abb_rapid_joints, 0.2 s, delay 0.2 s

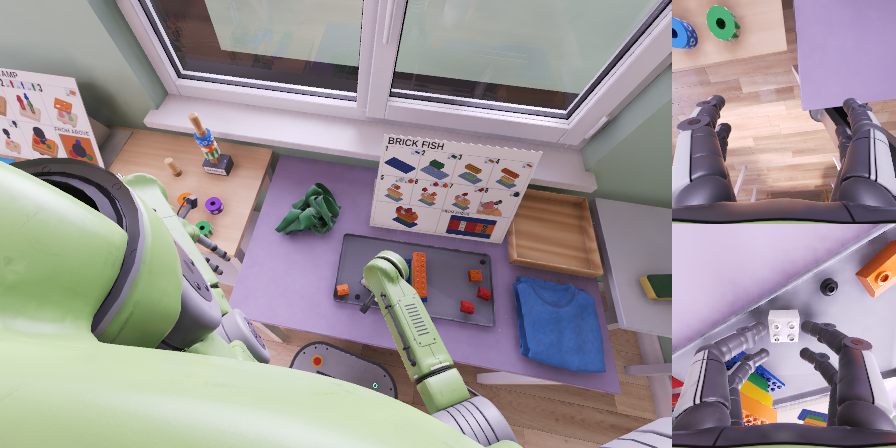R joints -39 -26 45 63 18 -91 -5, 365 -15 27, 17 -5 -98, 29 96 0, 37, tips 19 -26 146, 18 27 146, -18 27 146, -18 -27 147. L joints 58 -48 76 76 48 -131 80, 234 445 197, 0 0 -100, 0 -100 0, 126, tips 18 74 147, 18 -74 147, -18 -74 147, -18 74 147. Torso joints 827. Base. Camera 91 24 895, 43 16 -89, 35 -94 0
T_ROB_R: MoveAbsJ [-38.9,-26.1,44.9,62.7,18.1,-90.6,-5.5], vmax, fine, tool0;
T_ROB_R: g_MoveTo 37.1;
T_ROB_R: Set_thumb [18.6,-26.3,145.9];
T_ROB_R: Set_index [18.4,26.8,146.2];
T_ROB_R: Set_middle [-18.4,26.9,146.2];
T_ROB_R: Set_ring [-18.4,-26.6,146.5];
T_ROB_L: MoveAbsJ [58.2,-47.9,75.9,76.1,47.8,-131.2,79.6], vmax, fine, tool0;
T_ROB_L: g_MoveTo 126.1;
T_ROB_L: Set_thumb [18.5,74.0,146.6];
T_ROB_L: Set_index [18.4,-74.1,146.5];
T_ROB_L: Set_middle [-18.4,-74.1,146.5];
T_ROB_L: Set_ring [-18.4,74.1,146.5];
Set_torso [827.3];
Set_base [0.0,0.0,0.0];

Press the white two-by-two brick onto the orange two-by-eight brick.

T_ROB_R: g_MoveTo 26.4;
T_ROB_R: Set_thumb [18.6,-22.8,146.1];
T_ROB_R: Set_index [18.4,22.2,146.5];
T_ROB_R: Set_middle [-18.4,18.8,146.2];
T_ROB_R: Set_ring [-18.4,-18.7,146.5];
Set_base [-0.1,-0.2,0.0];
